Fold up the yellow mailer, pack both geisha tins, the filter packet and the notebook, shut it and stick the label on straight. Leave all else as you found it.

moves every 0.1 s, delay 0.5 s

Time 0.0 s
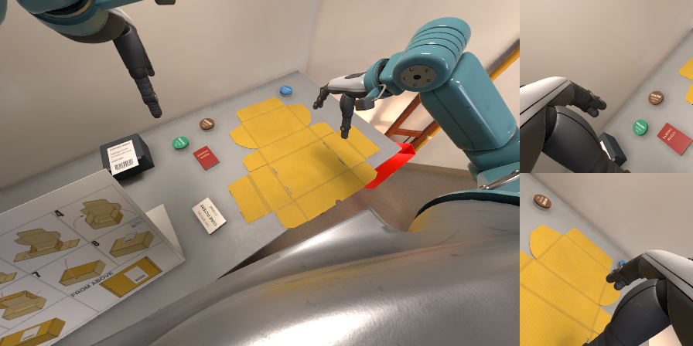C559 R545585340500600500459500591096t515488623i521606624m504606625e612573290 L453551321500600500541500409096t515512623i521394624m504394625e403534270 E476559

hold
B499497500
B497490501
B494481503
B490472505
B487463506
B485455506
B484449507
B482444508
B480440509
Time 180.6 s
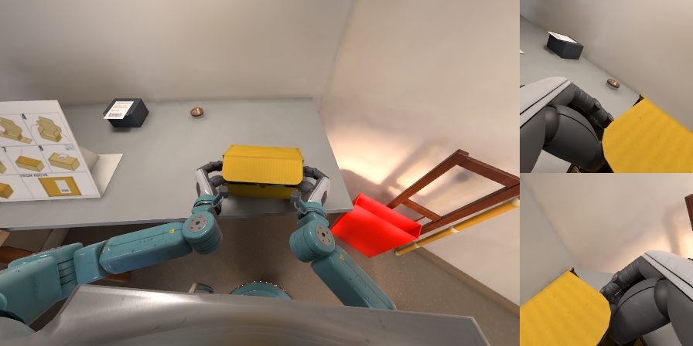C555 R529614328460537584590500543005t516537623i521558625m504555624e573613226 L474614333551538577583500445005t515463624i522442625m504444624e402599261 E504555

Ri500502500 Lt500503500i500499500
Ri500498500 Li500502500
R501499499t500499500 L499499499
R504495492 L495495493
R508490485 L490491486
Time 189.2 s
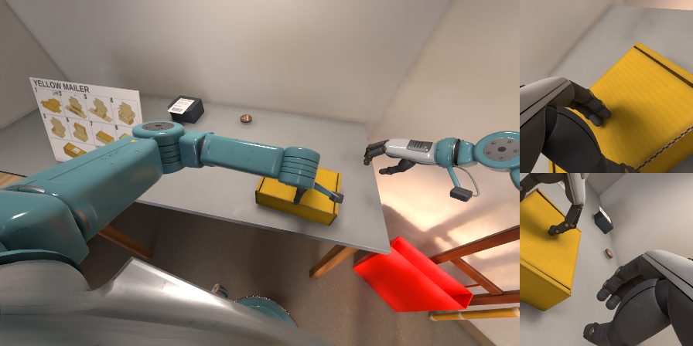C550 R599602319496595531434474571031t515524625i521570625m504570625e621563218 L544618318498600495451494413065t515493625i521413625m504412625e465569327 E529550

hold
hold
hold
Rt500499500i500501501 Lm499500501
Rt500492501i499509502m500493496
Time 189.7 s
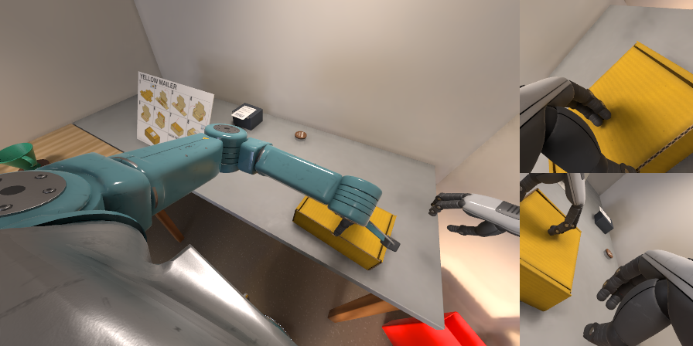C548 R611603303500595531445474580031t515524625i521570625m504570625e617564200 L557618310496600495438494421065t515493625i521414625m504412625e480570330 E538548

Rt500480502i497520502m501481480
Rt500472500i495530499m502474462
Rt500472497i495524497m502481460
Rt500481496i496516496m501492469
Ri498506498m501498487
Rm500499494 Lm500500501
Rm500501497
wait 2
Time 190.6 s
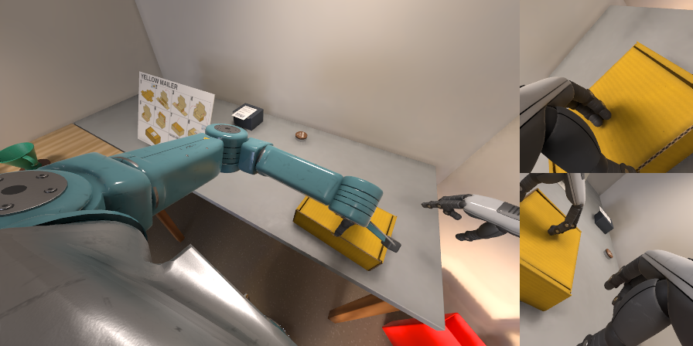C548 R611603303500595531445474580062t515495625i516600626m506543585e617564200 L557618309497600495438494422065t515493625i521414625m504413625e480569330 E538548

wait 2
Lm500501500
R500500501t500506502i500498501 L499501500t500499500i500502500m500502500
R490500513500504502500t500513502i500493502e500497509 L492488500498505501500t500493500i500508500m500507500
R477501530501508504500t500517501i500489501 L483470500497511501500t500488500i500512500m500512500
R468501539502511505500i500488501 L471463501496518499500t500489500m500512500
R467501541502512505500t500510500i500489500 L460468499495525497500t500497500i500505500m500506500
R468501540502511505500t500511500i500489500 L454472499495528496500t500497500i500502500m500503500
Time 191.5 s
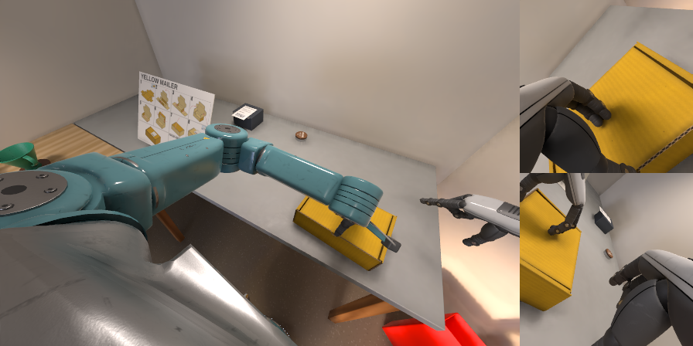C548 R611603303500595531445474580072t515488623i515605624m506544574e617564200 L557618310497600495438494422065t515493625i521414625m504413626e480569330 E538548

R468501541502511505500t500515500i500489500 L452474498494528496500t500501500e429479511
R468501541502512506500t500513500i500489500 L452474498494528495500t500495499i500504499m500503499
R467501540502512506500t500510500i500489500 L452473499493529495500t500497500i501501500m500501500
R467502540502512505500t500498500 L451474499492528494500t500495500i500502500m500502500
R469501540502511505500t500502499i500496499m500500499 L453474499492527493500t499500500i500499500m500499500
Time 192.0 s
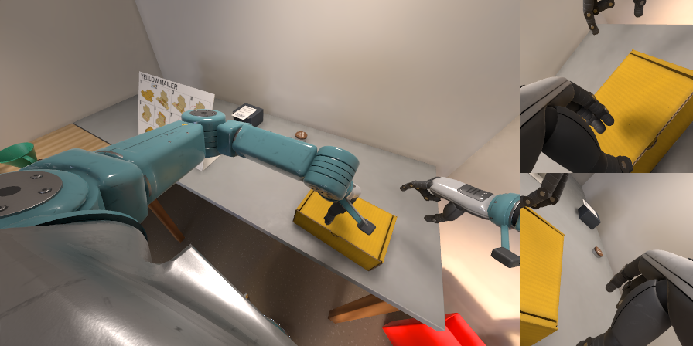C548 R598603319498594533461469587045t515507624i515590626m506544574e614565214 L543604309497600491417492444043t515483625i521425625m504425626e458561339 E538548

R479501527501508503500t500498500i500498500m500499500 L469481500495518495500t500501500i500499500
R492500511501504501500t500503500i500496500 L488491500497508498500
Rt500500501i500499500
Rt501506499i501494499m500500499
Rt500501500i500498500m500501500
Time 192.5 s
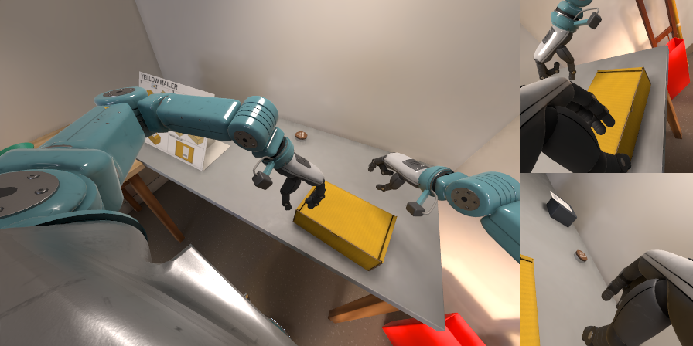C548 R581604341496593536483464592024t515520624i515574626m506544574e602570233 L517591308499598481400498493036t515479624i521428625m504427625e421550335 E538548

Rt500503500i500497500 B502504502
R500501500t500507499i500493499m500500498 B506511506
Rt499500500i499500500m500500501 B511521512
Rt500499500m500500501 L499501503 B516530517
B520538522
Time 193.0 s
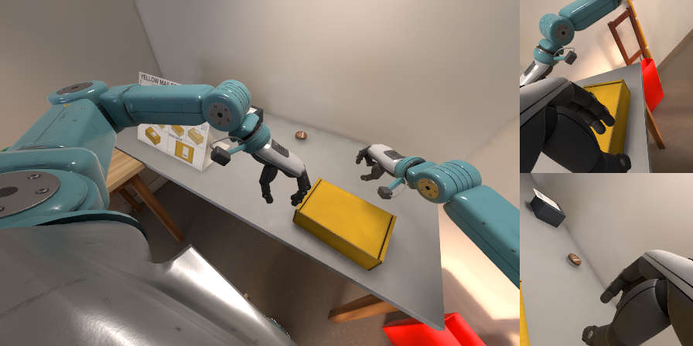C548 R577604346496593537489462592019t515523624i516570625m506543574e599571236 L512587307500597477400501505039t515480624i521427625m504426625e417549334 E538548

B523545526
Ri500501500 B526551529
B528555531
B529557532
B529558533
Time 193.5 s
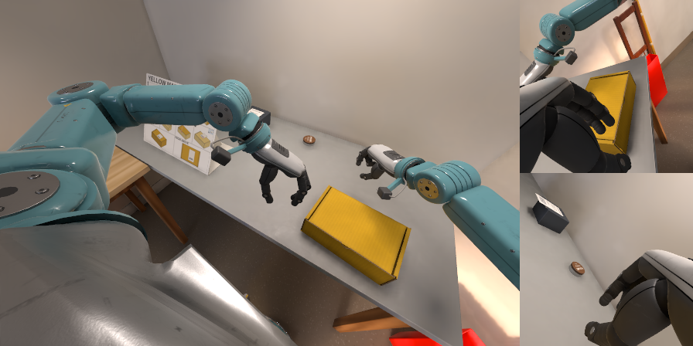C548 R577604346496593537489462592017t515525624i515569625m506543574e598571240 L512587308500597477400501505039t515480624i521427625m504426625e415549336 E538548

B529558533
B528557533
B527554531
B525548527
B522542524
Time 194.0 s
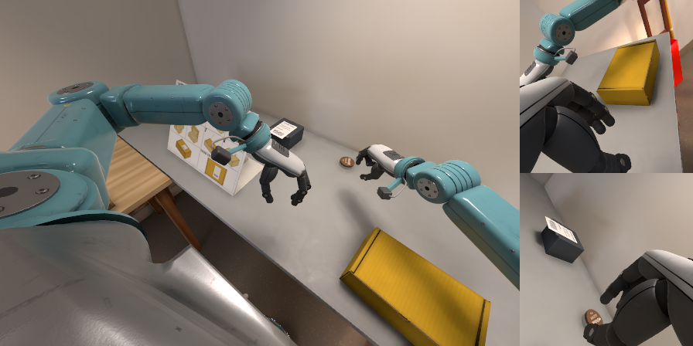C548 R577604346496593537489462592018t515524624i515570625m506544574e597571241 L512587308500597477400501505039t515480624i521427625m504426625e414549336 E538548

B518534520
B513526515
B509517510
B504508505
hold
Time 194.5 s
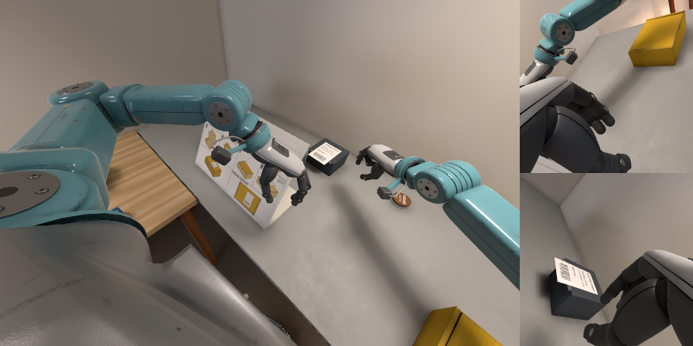C548 R577604346496593537489463592018t515524624i515570625m506544574e598571239 L512587307500597477400501505039t515480624i521427625m504426625e415549335 E538548

hold
hold
hold
hold
hold
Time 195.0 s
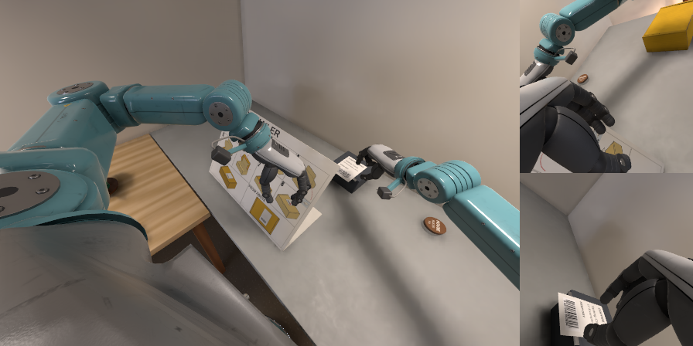C548 R577604346496593537489463592018t515524624i515570625m506544574e600571235 L512587307500597477400501505039t515480624i521427625m504426625e417549333 E538548

R496510497509505500500t500501500i500499500
R492519494518510500500t500502500i500498500
R490522492522512500500t501507499i501493499m500500498
R491520494523513500500t500501500i500499500m500500499
R493523497524511500500t500506499i500494499m500500499
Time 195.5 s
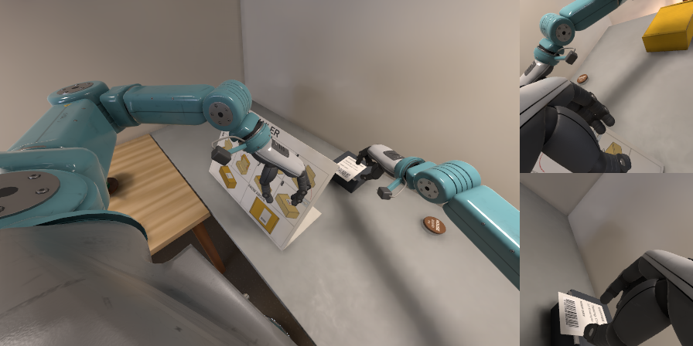C548 R577604346496593537489462592018t515524624i515570625m506544574e599571236 L512587308500597477400501505039t515480624i521427625m504426625e417549334 E538548

R496525500525509499500t499498501i499502501m500500501
R500525504522505498500
R500524507516502498500
R499516511509501499500t500499500
R500507513504501500500
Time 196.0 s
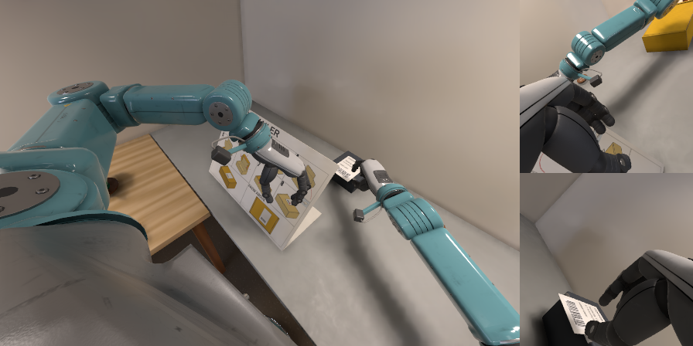C548 R573612345505576565504435575012t516528624i516566625m506544573e581600223 L512587308500597477400501505039t515480624i521427625m504426625e417549334 E538548

R501501514e498491517
R502500513t500504500i500495500e504491515
R501500509t500505500i500493500e503494509
Rt500505500i500493500
Rt500505500i501492500
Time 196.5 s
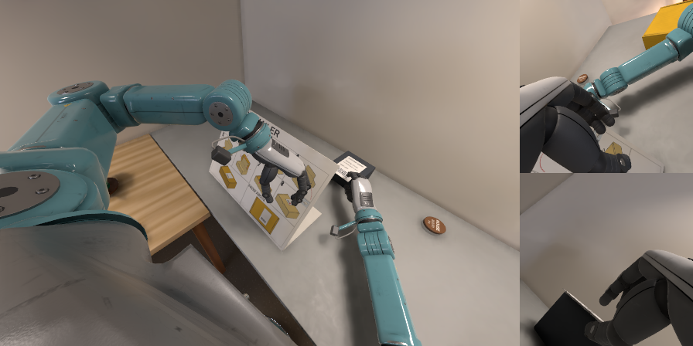C548 R573622349510554584507416553014t515526625i515568626m506543574e555607227 L512587308500597477400501505039t515480624i521427625m504426625e417549334 E538548

Rt500505500i501493500
Ri501492499
Rt500505500i501493499
Rt500505500
R500499500t500505500
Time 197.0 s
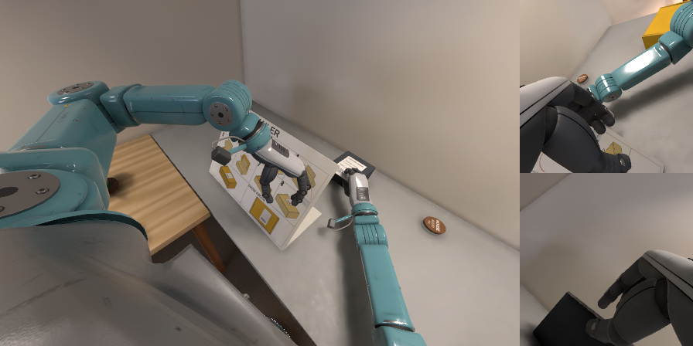C548 R574622354510553584507415553007t515531624i515561626m506544574e556605231 L512587308500597477400501505039t515480624i521427625m504426625e417549334 E538548

R501494501t500505500i500500499
R501487503t500503499i500496499
R501478505t501508497i502491497m500500498
R501472506t502512495i503485495m500500497
R500466504498500500500t503515494i503484493
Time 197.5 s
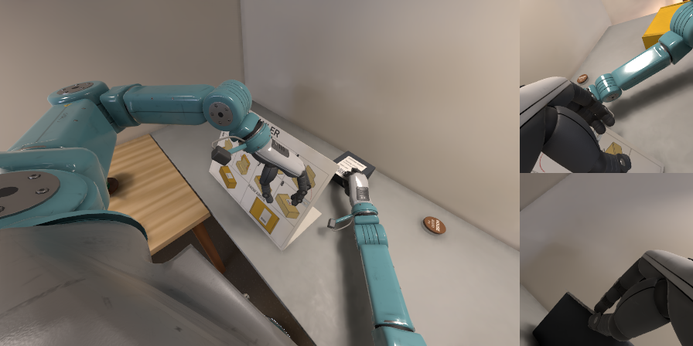C548 R574622354510553584507415553000t515537625i516553626m506544574e556605231 L512587308500597477400501505039t515480624i521427625m504426625e417549334 E538548

R499463499497500500500t503515494m500500497
R498463488497500500500m500500497
R497467478497500501500m500500497
R497472469t503514495m500500497
R498477462500499502500m500500497
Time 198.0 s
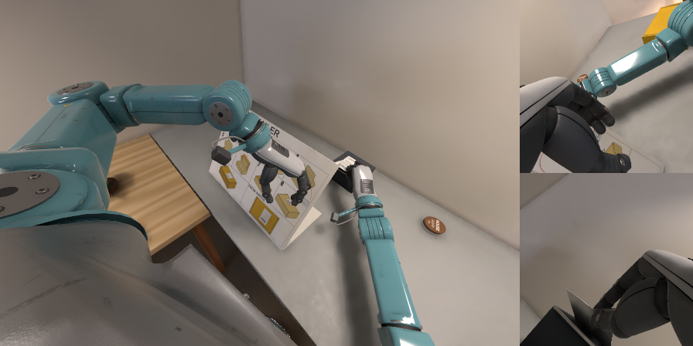C548 R574612355510553584507416553000t515540624i518550625m506544572e561604231 L512587308500597477400501505039t515480624i521427625m504426625e417549334 E538548

R501482459502499505500
R505484458503499508500m500500497
R509487457503499510500
R512489456503498512500
R513491456504498513500t504514495m500501498
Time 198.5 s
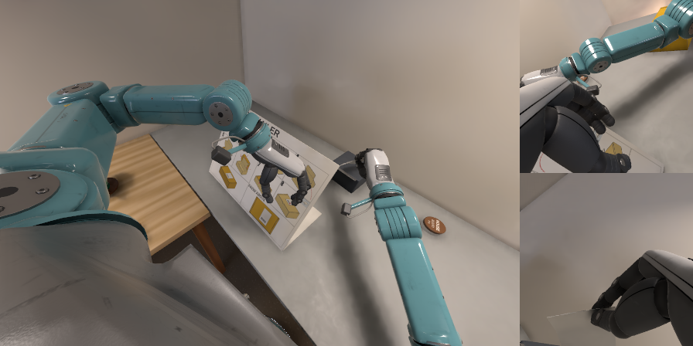C548 R573595345510558581508418557000t515541624i519550625m506544568e572606220 L512587308500597477400501505039t515480624i521427625m504426625e417549334 E538548

R513491456504499513500
R514491457504499513500
R514491457504498514500
R514492456504498514500
R514491456505499514500t505514495
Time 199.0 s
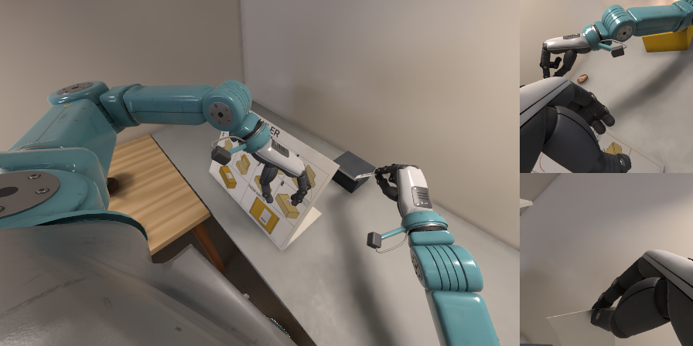C548 R576587322498554584521418554000t515541624i519550625m506544564e579608199 L512587308500597477400501505039t515480624i521427625m504426625e417549334 E538548

R514491457505499513500
R512492460504499512500
R508495475502499508500
R504498491
hold
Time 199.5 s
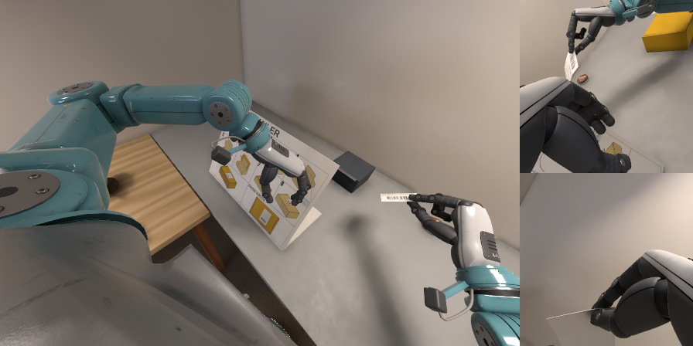C548 R582582298483546587539422549000t515541624i519550625m506545563e581605175 L512587308500597477400501505039t515480624i521427625m504426625e417549334 E538548

R502500500501501500500
R501500500t506515495
hold
B499499499
B496493494
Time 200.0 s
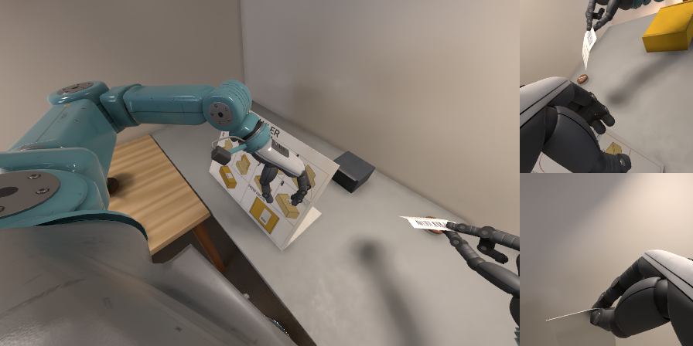C548 R585579285475540588549427547000t515541624i519550625m506545563e582600163 L512587308500597477400501505039t515480624i521427625m504426625e417549334 E538548

B490483484
B483472472
B476463461
B471456454
B468451450
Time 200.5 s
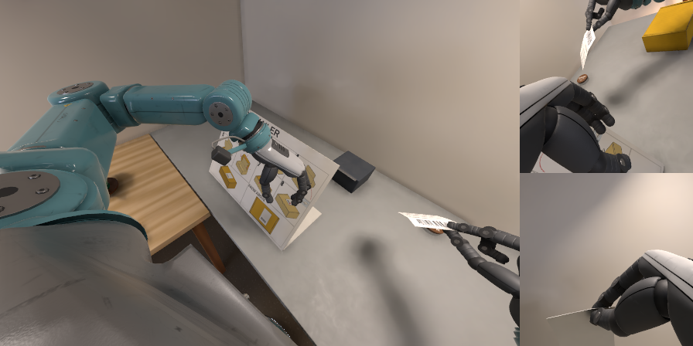C548 R586579285476539589549426546000t516541624i519550625m506545563e581601162 L512587307500597477400501505039t515480624i521427625m504426625e418549333 E538548

Rt507514494i501485493 B467449448
B467450449
Ri502486494 B470454453
B474461459
B480470468
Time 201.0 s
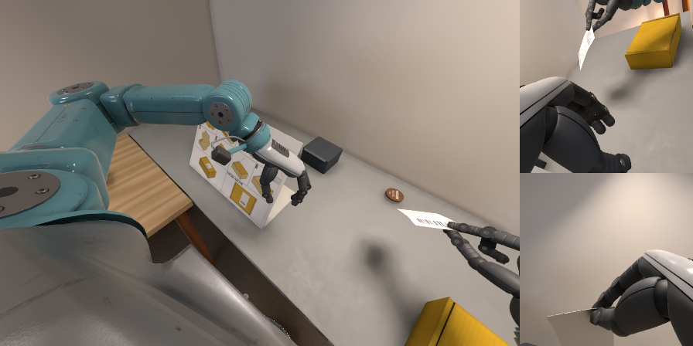C548 R586579285476539589549426546000t516541624i519550625m506545563e581601158 L512587308500597477400501505039t515480624i521427625m504426625e421549332 E538548

Rt504515494i498484493 B487480479
Ri496483492 B495491490
hold
Rt507515495i501485494
Rt507515494i502487494
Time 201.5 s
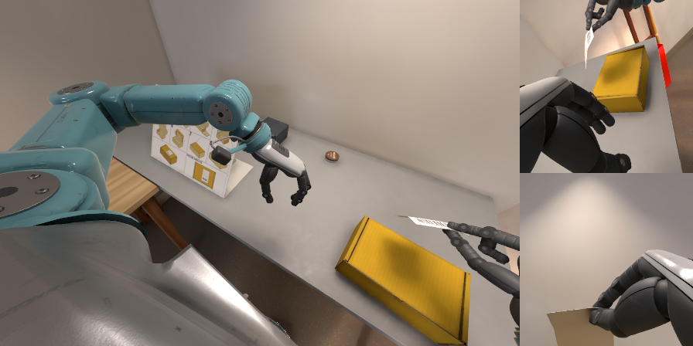C548 R585579285476539589549426546000t519541624i523550625m506545563e581601161 L512587308500597477400501505039t515480624i521427625m504426625e419549333 E538548

hold
hold
Ri500485493
hold
hold
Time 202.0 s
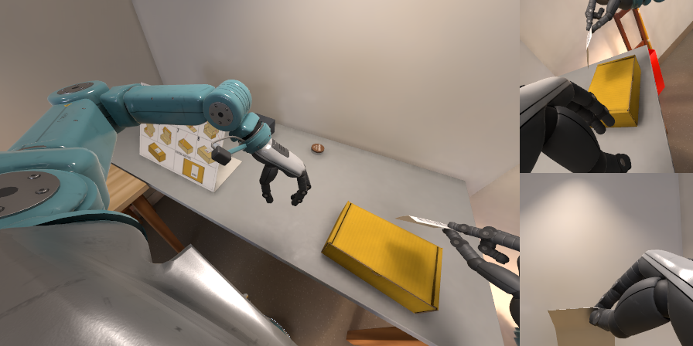C548 R586579285476539589549426546000t516540624i517550625m506545563e581601163 L512587308500597477400501505039t515480624i521427625m504426625e417549333 E538548

Rt503514494i497483492 E495501
E475504
E444508
Rt505515494i499485493 E410513
E385516
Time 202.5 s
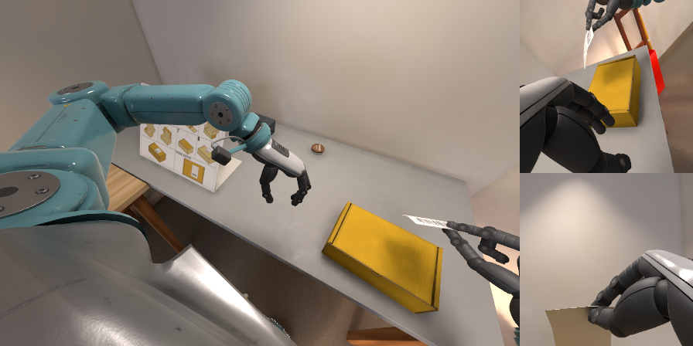C548 R586579285476539589549426546000t519541624i523550625m506545563e581601163 L512587308500597477400501505039t515480624i521427625m504426625e417549334 E538548

E374518
Rt504514494i498485493 E380518
E401515
Ri499486493 E435510
Rt506513494i502489495
